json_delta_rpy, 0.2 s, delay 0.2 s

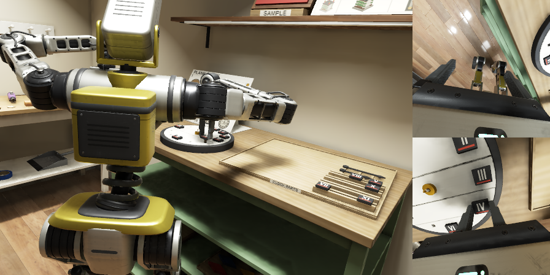R 369 -221 63, 0 0 -100, -68 -73 0, 35. L 360 162 171, 0 0 -100, 0 -100 0, 110. Base. Camera -744 -204 388, 96 -2 -29, 1 -100 8

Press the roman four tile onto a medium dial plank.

{"right": {"position": {"x": 0.0, "y": 0.0, "z": -11.1}, "grip": 0.23}}
